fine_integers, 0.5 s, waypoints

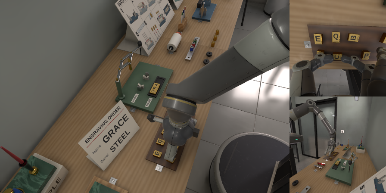R 437 380 875, 0 -2 -100, 14 -99 2, 20, tips 0 -24 158, 30 117 163, 0 20 160, -30 117 163. Camera 307 703 1597, 38 -49 -78, -84 -54 -6
43664,37956,87537,31140,2156,33,2021,0,-2385,15803,3034,11719,16285,0,1966,15999,-3034,11718,16349

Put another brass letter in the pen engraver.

48864,31798,92537,30982,-4125,-86,546,0,-2076,15697,3034,10631,17057,0,1576,15817,-3034,11048,16769
